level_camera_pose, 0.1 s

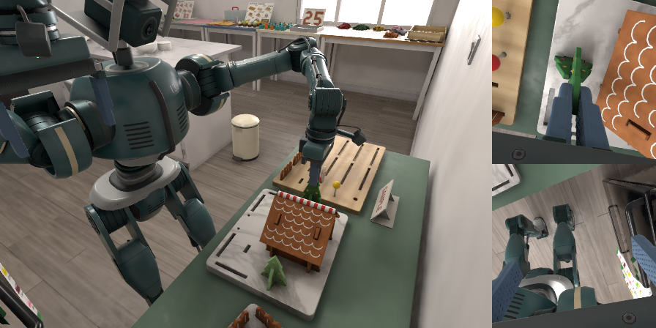R -259 180 363, 0 100 0, -64 0 -77, 110. L 171 437 583, 0 100 0, -49 0 -87, 6. Base. Camera 573, -1 55 83, 100 1 0
R435545341500600500436500423110 L543609396500600500451500413006 B500500500

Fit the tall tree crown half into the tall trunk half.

L543611396500600500451500413000
